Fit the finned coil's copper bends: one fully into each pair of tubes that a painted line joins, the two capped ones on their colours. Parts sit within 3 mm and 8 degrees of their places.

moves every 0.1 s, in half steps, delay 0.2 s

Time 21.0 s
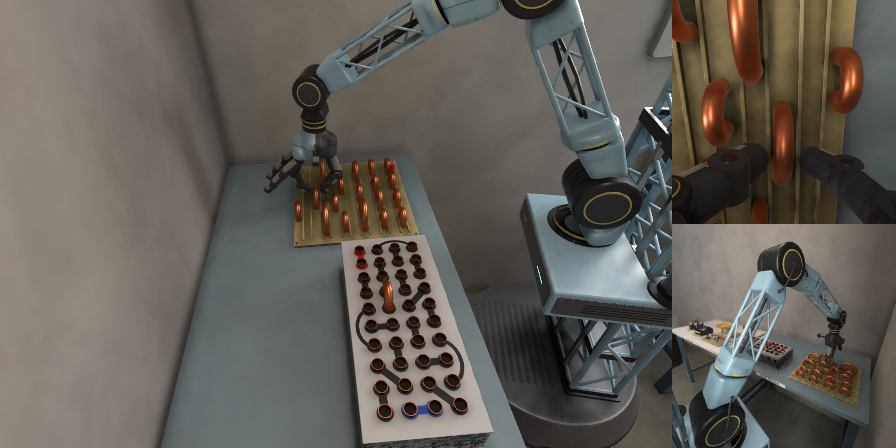C542 R477664467493600500400493498021t500477675i530624657m500521678r470624657e582541445

Rt500504500m500496500
Rt500504500m500495500
Rt500501500m500496499
Rt500506497i500495504m500489495r500495504
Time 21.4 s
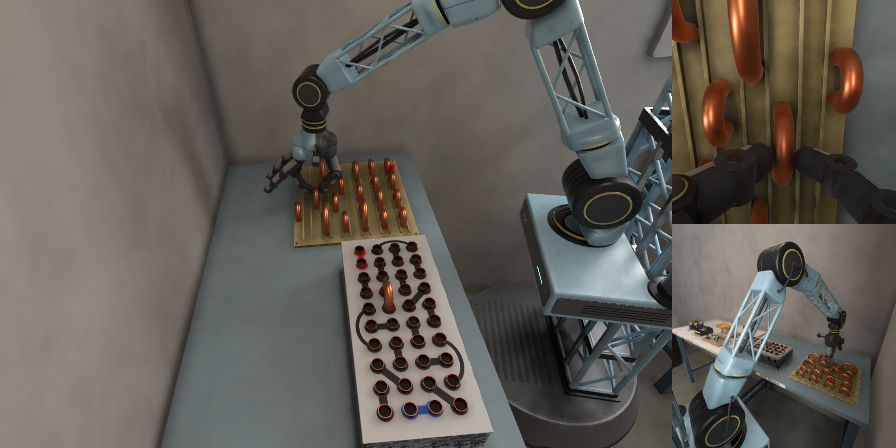C542 R477664467493600500400493498012t500481676i530624657m500517678r470624657e582541445

Rt500511495i500493506m500482492r500493506
R500498500t500512494i500493506m500481491r500493506
R500486500t500513495i500492506m500481492r500492506
R502468500i500492506r500492506
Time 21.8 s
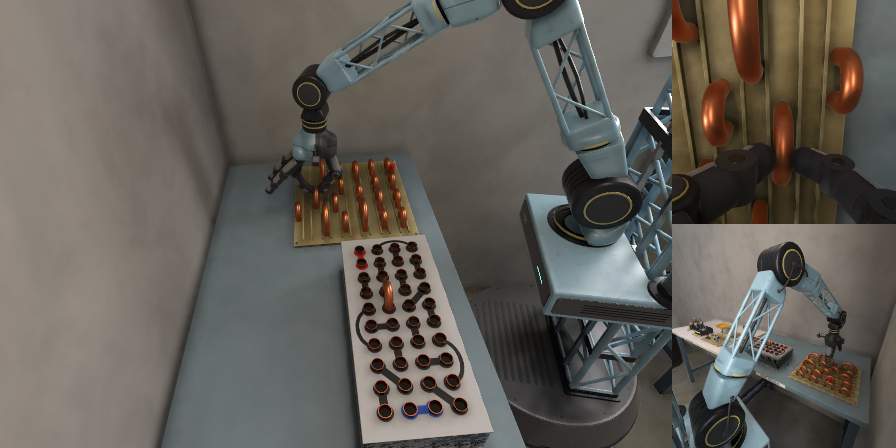C542 R477664467493600500400493498010t500482675i530620661m500515677r470620661e582541445

R505438490500498500500i500492506r500492506
R506416476i500492505r500492505
R511412449500494500500i500492505r500492505
R519426425500492500500i500493504r500493504
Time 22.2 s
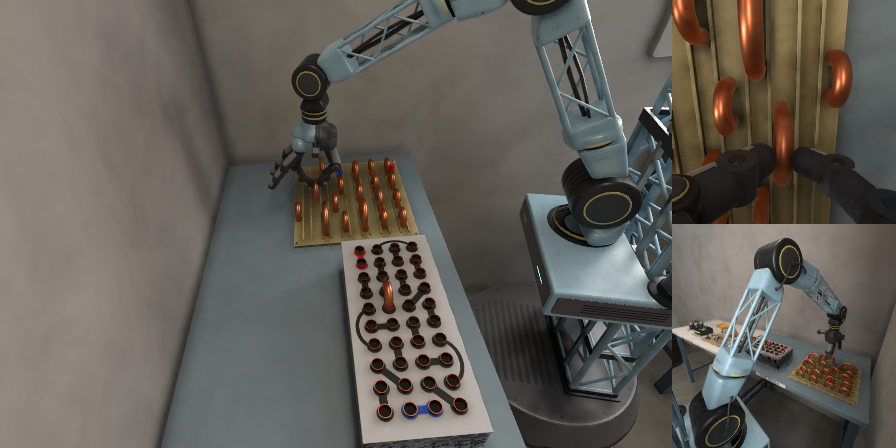C542 R478655466493600500400493498009t500482675i530611668m500515677r470611668e585539444

R524448405500488500500i500492504r500492504
R527466396500486500500
R527480392500482498500i500494503r500494503
R527484390500480498500i500494502r500494502
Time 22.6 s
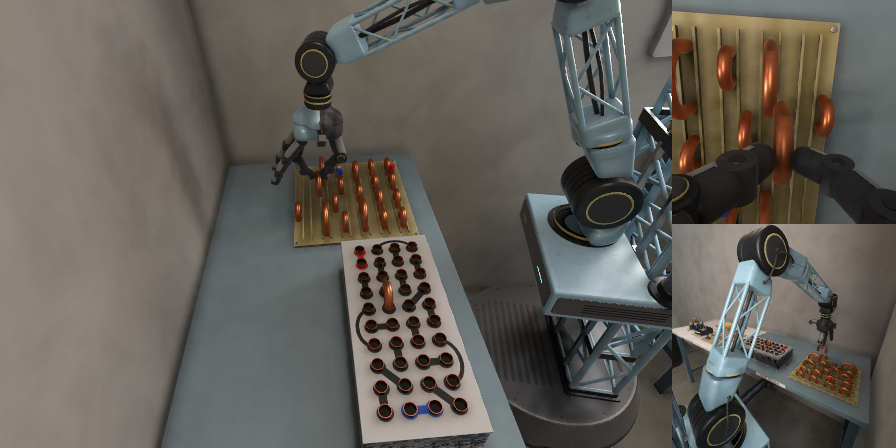C542 R482642450492600500401492491009t500482675i530602673m500515677r470602673e595534439

R530488388500478498500
R527488390498478500500
R527488390498478500500
R527488390498478500500
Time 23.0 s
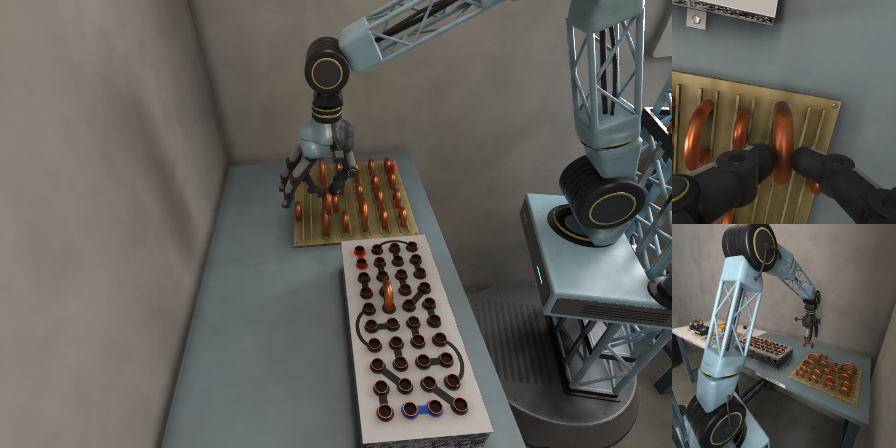C542 R488639428493600499403493477009t500482675i530595676m500515677r470595676e601531433

R527488390500478500500
R529488390500478500500
R529490390500478498500
R528488388498476498500
